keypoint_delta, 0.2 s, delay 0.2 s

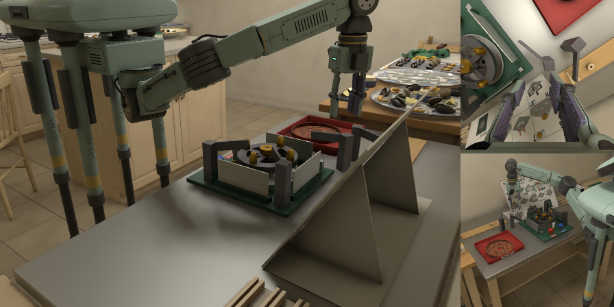R 275 263 866, -1 100 0, 96 1 28, 44. Base. Camera 445, -1 40 92, 100 2 0

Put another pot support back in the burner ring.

R523546526504500492498499508 B500500500
